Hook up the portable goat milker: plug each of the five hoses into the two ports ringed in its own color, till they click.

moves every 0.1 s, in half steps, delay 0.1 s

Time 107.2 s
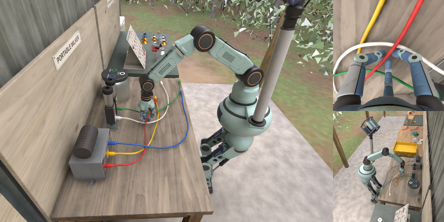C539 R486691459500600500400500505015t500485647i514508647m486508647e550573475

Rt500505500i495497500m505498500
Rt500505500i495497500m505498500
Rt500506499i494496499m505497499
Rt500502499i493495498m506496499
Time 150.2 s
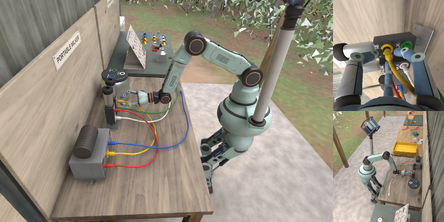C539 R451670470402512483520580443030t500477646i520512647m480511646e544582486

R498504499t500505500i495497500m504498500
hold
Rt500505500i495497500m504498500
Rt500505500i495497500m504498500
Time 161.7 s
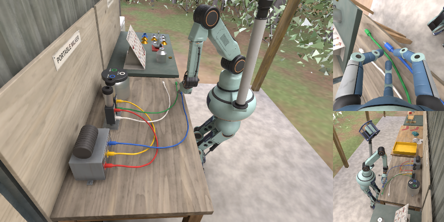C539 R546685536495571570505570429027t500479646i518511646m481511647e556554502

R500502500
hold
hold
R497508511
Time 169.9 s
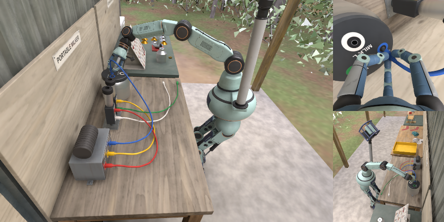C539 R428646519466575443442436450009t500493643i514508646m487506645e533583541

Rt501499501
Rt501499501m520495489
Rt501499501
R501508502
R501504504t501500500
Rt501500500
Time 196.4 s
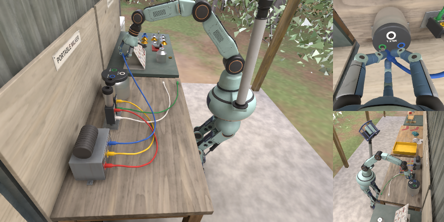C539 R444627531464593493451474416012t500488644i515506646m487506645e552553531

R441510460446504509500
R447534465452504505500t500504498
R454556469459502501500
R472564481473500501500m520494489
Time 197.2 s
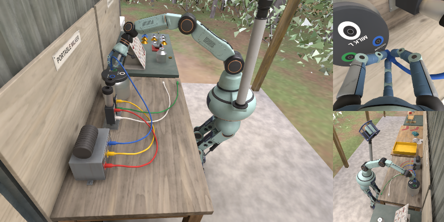C539 R428640519459577452450436441012t500488644i515506646m487506645e538573537

Rm519495489
Rt500503499
hold
Ri476497487
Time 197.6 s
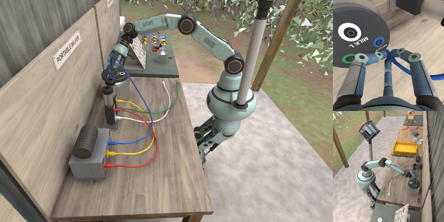C539 R428640519459577452450436441012t500488644i515506645m487506645e538573537

Rm520494489
R501506502495500497500
R502514501490500494500t501502499
R500518500490500494500
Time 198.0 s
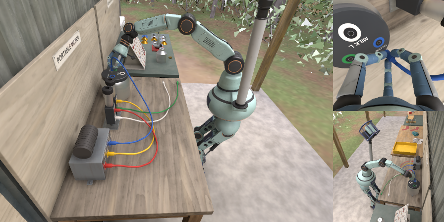C539 R428641519459577451450436442012t500488644i514506645m487506645e537573538

R500520500490500494500
R500518500
R500514500
R498512499m520495489
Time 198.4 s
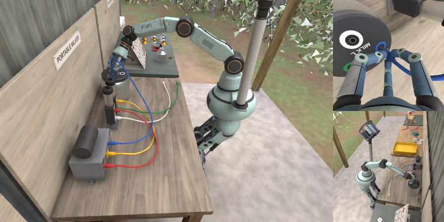C539 R428645519462575446447434446012t500487644i514506645m487506645e535578539

R495510497
R496508499
R500508500
hold
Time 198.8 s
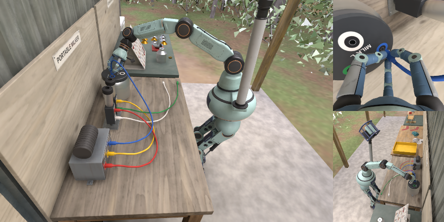C539 R427647518462575446447434446012t500487644i514506645m487506645e535579539

hold
hold
hold
R500506500
R502510499
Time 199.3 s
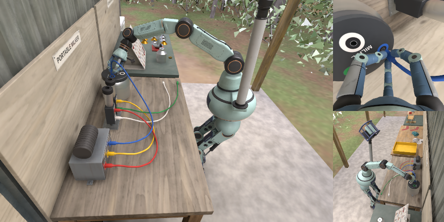C539 R428647518462575446447434446012t500488644i514506645m487506645e535579539

R502512499
R500514500
hold
hold
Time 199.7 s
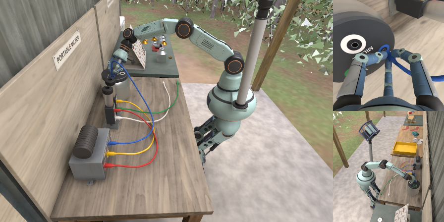C539 R428648519462575446447434446012t500489644i514507646m487508645e535579539

hold
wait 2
R499508502
R500510500
R501510498
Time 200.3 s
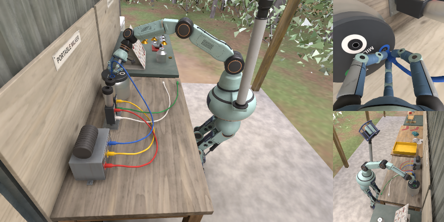C539 R428648519462575446447434446012t500489644i514507646m487508645e535579540

R499510496
R496510495
R495510497
R496510501
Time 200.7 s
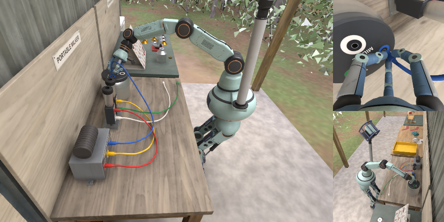C539 R428649518462575446447434446012t500489644i514507646m487508645e535579539

hold
R500504500
Rm521494489
R500504500
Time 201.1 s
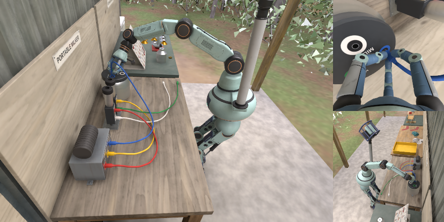C539 R428649518462575446447434446012t500489644i514507646m487508645e534580539

hold
Ri476495486
R500504500501500498500i482496490m516494492
R499500498509506493500t501500500i493499497m506498498
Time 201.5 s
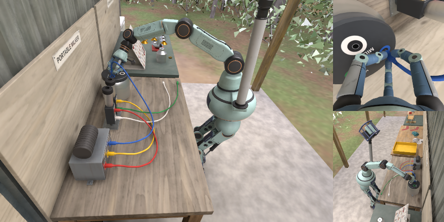C539 R428649519462575446447434446012t500489644i514507646m487508645e534580539

R499498496514512490500t500499500i501501500m499501500
R501496496517514487500t500497500i502502500m497502500
R499496496519514486500t500495500i503503500m496502500
R497494497519514486500
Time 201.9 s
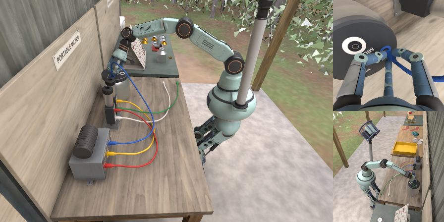C539 R428649518464582455439443445016t500487644i517507646m485509645e535578536

R497494497519514486500m499500500
R496492493519514486500
R495492491517512487500
R496494493514510490500t500498501m500501500
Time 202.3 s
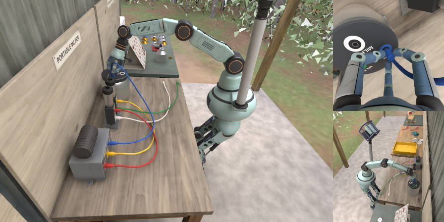C539 R428647518469591473427459445022t500483644i519510646m483510645e533580531

R497494497509508493500t500496502i500501501m498501501
R498496499505504496500t500495502i501502501
Rm498501501
hold
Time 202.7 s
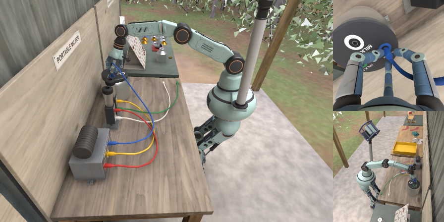C539 R427647517472594480423466446027t500479646i519511647m481510646e531584528

Rt500498500i501502500
Rm499501500
hold
R501502498t500500501
R501504496t500503501i496498500m504498500
Ri496497500m504498500
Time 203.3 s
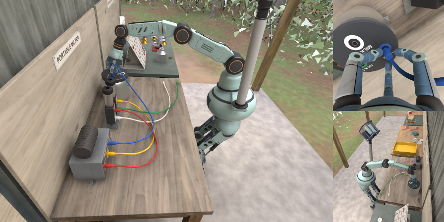C539 R427647517472594480423466446030t500477646i520512647m480511646e531584528

R499502498t500505500i496497500m504498500
Rt500505500i496497500m504498500
Rt500505500i496497500m504498500
Rt500503500i495497500m504498500
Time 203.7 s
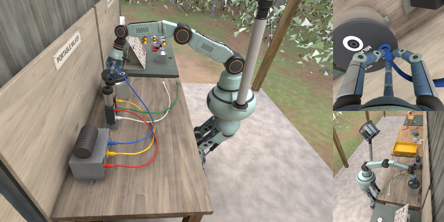C539 R427647517472594480423466446019t500482647i515509647m485509646e531584528

Rt500500499i495497500m504497500
Rt500508497i492495496m507495496
Rt500521489i476486483m523486484
Rt500532480i465480468m535480469
Rt500534477i462478463m537478464
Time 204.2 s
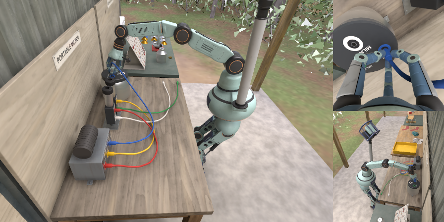C539 R427647517472594480423466446013t500484647i512507647m487507646e531584528

hold
hold
R501502502496500501500
R501506502492500502500
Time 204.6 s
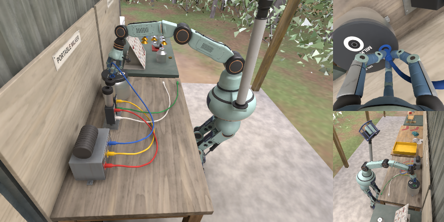C539 R427647517472594480423466446011t500486646i511507646m488507646e531584528

R501514502
R498520501
R498526499498500501500
R498532499
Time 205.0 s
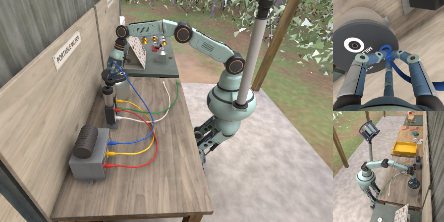C539 R428648517471593477424463447011t500487645i511508646m489508646e532583529

R498536499
R498540499
R496540499
hold
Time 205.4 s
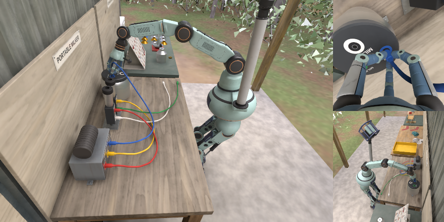C539 R428649517470592477424462447011t500489644i511509646m489510645e532582529

R495526497
R497510497t500528480m536475466
R497508497
hold
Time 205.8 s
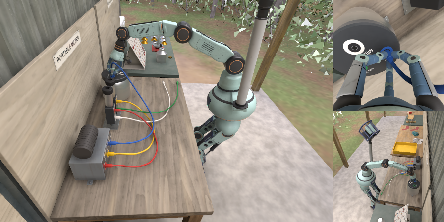C539 R428650517471593477424463447011t500489644i511509646m489510645e532583529

hold
R499504498t500526483i466478469m533478470
R499500498t500511493i482487485m518486486
R499498498t500493501i502499498m498498499
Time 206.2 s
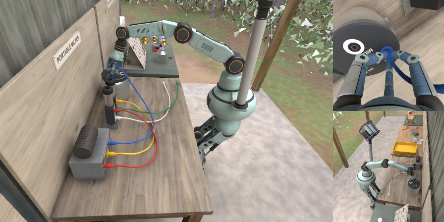C539 R427650517471593477424463447011t500488645i511509646m489510646e532583529

Rt500487502i510504500m490503501
Rt500487502i512505501m488505501
R503496503i511505501m489505501
R516484512t500497501i508504501m496502501
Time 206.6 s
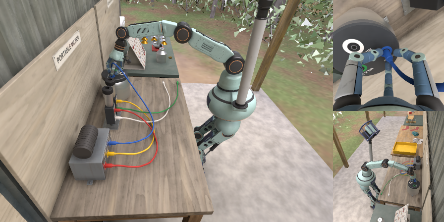C539 R428649517471593477424463447032t500475646i521512646m479512646e532583529

R536472523502500499500
R562466537507500496500t500501500i499500500m502499500
R581472546516498491500i497499500
R590494546532492487500
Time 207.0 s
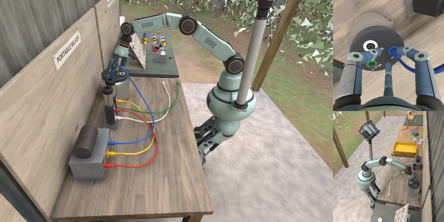C539 R437644524473594480423466446038t500474647i525514647m477513647e538571531

R592518541545488483500i498499500
R591532537550482480500
R591536537552478479500t500504500i496497500m504498500
R590538539550474480500t500504498i496497498m505497498
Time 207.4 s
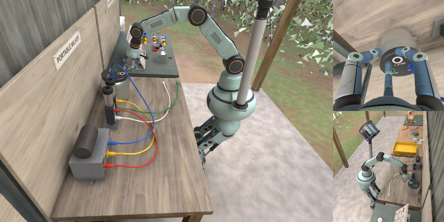C539 R457648534484598509428494431035t500474647i522513647m478513647e548558528

R589536537550470480500t500504500i497498500m503498500
R589534537548468480500t500504499i496498499m504498499
R591534537547466481500t500501501i499500501m500500501
R589536537542462480500t500503499i495498498m505497498
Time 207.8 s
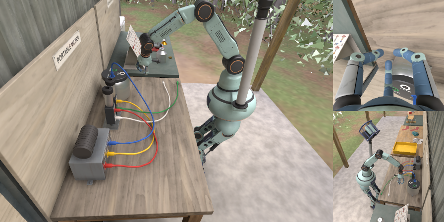C539 R477655543490591541446530421025t500480646i518510646m483510646e554551524

R589540537539460477500t500499501i501501501m499501501
R589544537535458476500
R587548538530456475500m497502501
R586554540526456474500t500499500
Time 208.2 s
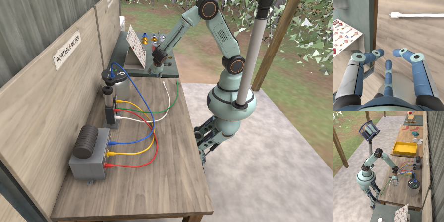C539 R496664553487578561478558422025t500479647i518511647m483510646e558548522

R578560543522458473500
R559566542516466475500
R538570539509478479500
R517562533504490486500
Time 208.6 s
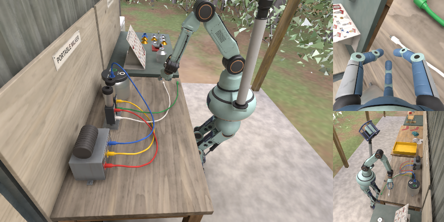C539 R511677562483571568511570429027t500479647i518511647m482511646e555551524

R503548524
R497528513
R499512504
R501502502
